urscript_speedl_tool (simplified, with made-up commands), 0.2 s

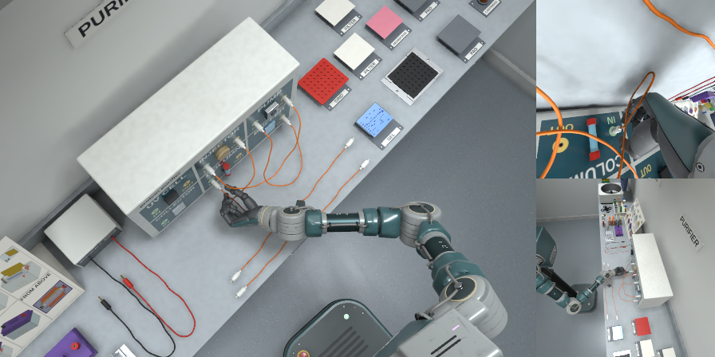R -105 1412 365, -69 0 72, -46 77 -44, 13, tips 9 25 123, 21 58 116, 6 47 93, -10 41 66, -21 39 60. Base. Camera 1483, 1 96 28, 100 -1 0

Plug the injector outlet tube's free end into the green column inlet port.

speedl(in_tool([0.001, 0.001, 0.007, 0.00, 0.00, 0.00]), a=5)
rq_move(216)
set_thumb([0.000, 0.000, 0.000])
set_index([-0.005, 0.007, 0.005])
set_middle([0.000, 0.000, 0.006])
set_ring([0.000, 0.000, 0.000])
set_little([0.000, 0.000, 0.000])
set_base([0.000, 0.000, 0.00])
